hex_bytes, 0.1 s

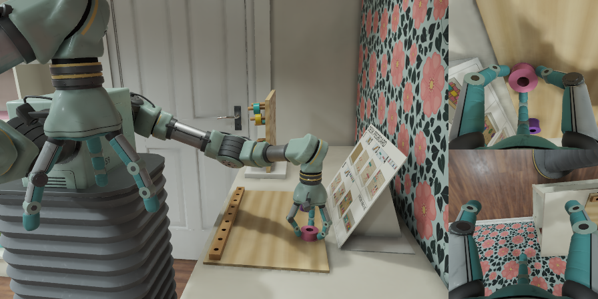R -182 180 439, 0 100 0, 71 0 70, 142, tips 0 -82 147, 71 41 147, -71 41 147. L 221 498 902, 0 100 1, -98 0 -18, 51, tips 0 32 146, 30 -17 146, -30 -17 147. Base. Camera 530, -1 26 96, 100 5 0

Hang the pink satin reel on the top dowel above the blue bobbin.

800800800800800800000800800800800800800800800800800800800800800800B1D8007D27FA7CC8207F4825818800800800800
